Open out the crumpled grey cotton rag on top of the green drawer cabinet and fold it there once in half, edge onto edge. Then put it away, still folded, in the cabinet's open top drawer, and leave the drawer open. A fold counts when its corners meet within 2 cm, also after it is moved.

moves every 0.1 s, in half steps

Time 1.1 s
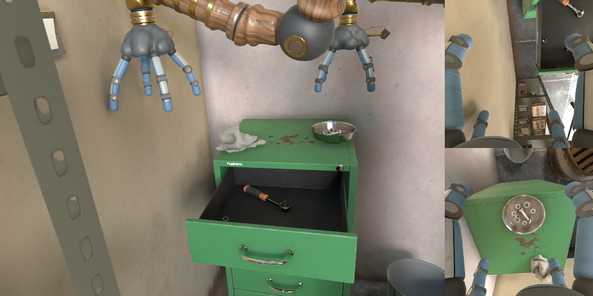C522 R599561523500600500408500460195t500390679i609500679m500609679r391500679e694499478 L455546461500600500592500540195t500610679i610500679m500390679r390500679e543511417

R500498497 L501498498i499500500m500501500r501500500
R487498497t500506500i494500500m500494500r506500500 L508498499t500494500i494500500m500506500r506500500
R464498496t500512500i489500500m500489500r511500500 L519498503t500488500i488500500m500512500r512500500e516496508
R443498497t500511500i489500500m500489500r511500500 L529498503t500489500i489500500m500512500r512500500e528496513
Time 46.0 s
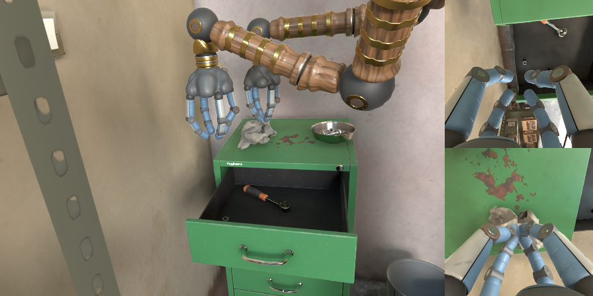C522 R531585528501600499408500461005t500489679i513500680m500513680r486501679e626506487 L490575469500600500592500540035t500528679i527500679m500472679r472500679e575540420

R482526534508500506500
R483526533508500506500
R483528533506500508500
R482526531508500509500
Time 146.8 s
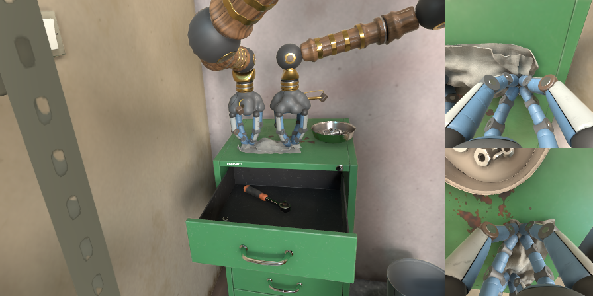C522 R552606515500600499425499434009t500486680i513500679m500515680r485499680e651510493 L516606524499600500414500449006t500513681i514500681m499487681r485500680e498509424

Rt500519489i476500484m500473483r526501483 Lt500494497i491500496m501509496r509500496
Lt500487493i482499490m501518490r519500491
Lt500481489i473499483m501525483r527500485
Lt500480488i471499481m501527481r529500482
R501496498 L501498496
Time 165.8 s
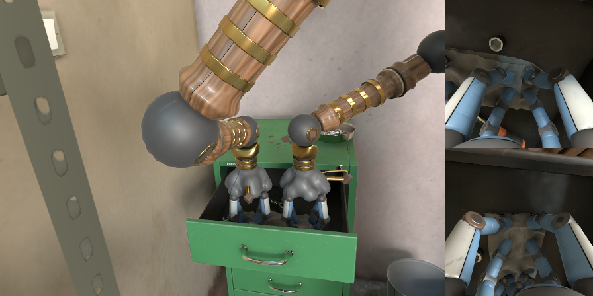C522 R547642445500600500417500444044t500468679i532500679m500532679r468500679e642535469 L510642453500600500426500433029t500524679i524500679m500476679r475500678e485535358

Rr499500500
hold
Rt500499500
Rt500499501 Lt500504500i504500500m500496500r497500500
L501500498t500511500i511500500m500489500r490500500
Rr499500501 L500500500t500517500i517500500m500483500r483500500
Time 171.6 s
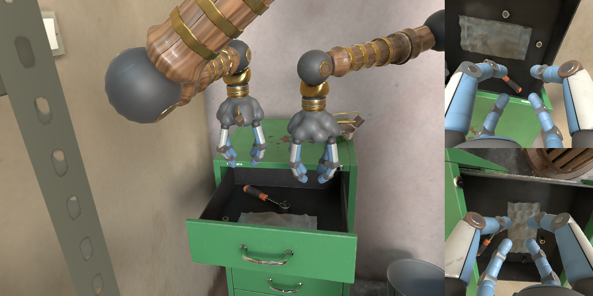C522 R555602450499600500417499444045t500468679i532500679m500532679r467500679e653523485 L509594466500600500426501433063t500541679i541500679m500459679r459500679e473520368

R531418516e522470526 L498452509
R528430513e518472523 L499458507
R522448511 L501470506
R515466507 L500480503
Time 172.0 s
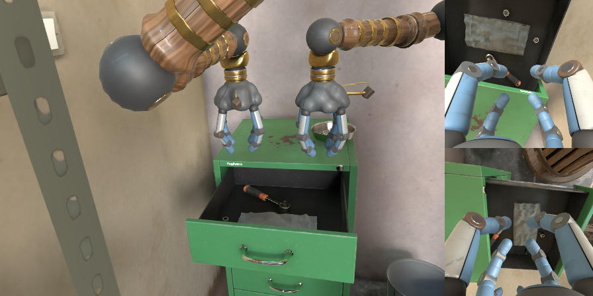C522 R560587453499600500417499444045t500468679i532500679m500532679r467500679e658517490 L508585468500600500426500433063t500541679i541500679m500459679r459500679e471516370

R507482504 L503490500
hold
L501498498
hold
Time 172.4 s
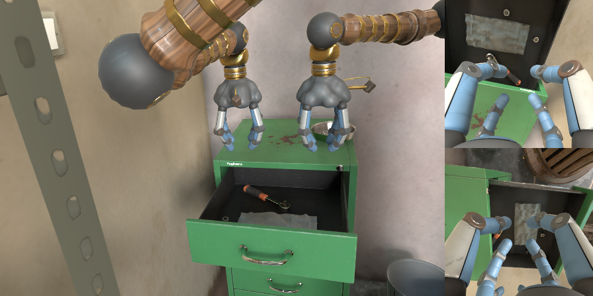C522 R561584453500600500417500444045t500468679i532500679m500532679r467500679e659516491 L508584468500600500426500433063t500541679i541500679m500459679r459500679e470516371

hold
hold
hold
hold
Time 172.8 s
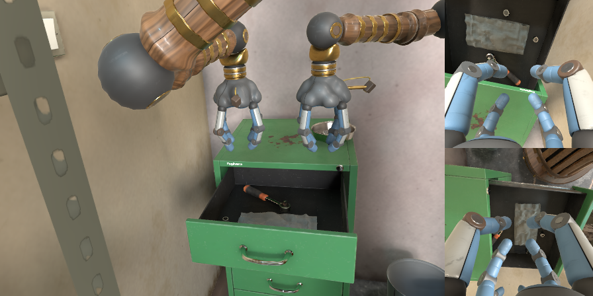C522 R561585453500600500417500444045t500468679i532500679m500532679r467500679e659516491 L508584468500600500426500433063t500541679i541500679m500459679r459500679e470516370

hold
hold
hold
hold
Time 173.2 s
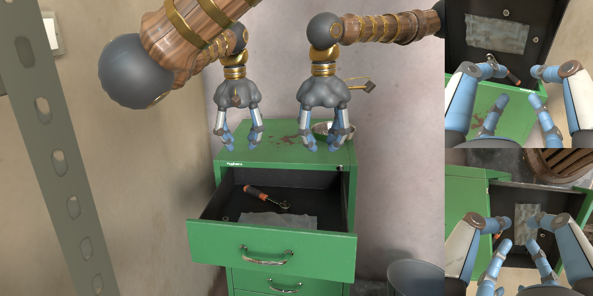C522 R561585453500600500417500444045t500468679i532500679m500532679r467500679e659516491 L508584468500600500426500433063t500541679i541500679m500459679r459500679e470516370

done
